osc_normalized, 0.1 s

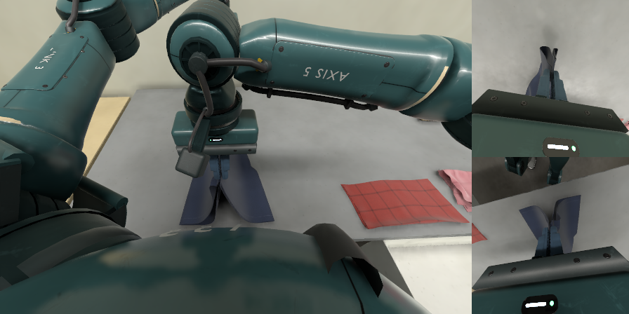R 264 140 1056, 1 1 -100, -46 89 0, 3. L 634 337 1080, 9 4 -100, 47 -88 1, 6. Base. Head 25 50. Camera 99 33 1329, 58 27 -77, 42 -91 0

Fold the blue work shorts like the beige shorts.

[0.000, -0.006, 0.060, 0.000, 0.000, 0.000, 0.90, -0.001, -0.003, 0.060, 0.000, 0.000, 0.000, 0.91, 0.000, 0.000, 0.000, 0.000, 0.000]
